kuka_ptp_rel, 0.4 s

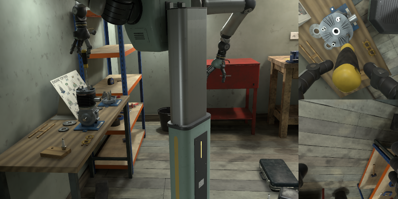R joints 84 137 -120 105 -45 7 6, 94 -634 202, 26 5 -96, 62 76 21, 117, tips 0 -68 145, 23 67 147, 0 67 147, -23 67 147. L joints 120 22 -114 104 -71 24 167, 512 91 440, 1 0 -100, -100 5 -1, 42, tips 0 31 145, 23 -103 129, 0 -29 147, -23 -101 130. Torso joints 920. Base. Camera -784 1033 596, 64 -72 -27, -76 -65 -5

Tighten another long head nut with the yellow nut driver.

R: GRIP(117.7)
L: PTP_REL {A1 0.13, A2 0.16, A3 -0.06, A4 0.28, A5 0.40, A6 -0.23, A7 -2.46}
L: GRIP(16.8)
L: SET_thumb({thumb_x 0.0, thumb_y -3.0, thumb_z 0.0})
L: SET_middle({middle_x 0.0, middle_y 4.7, middle_z 0.0})
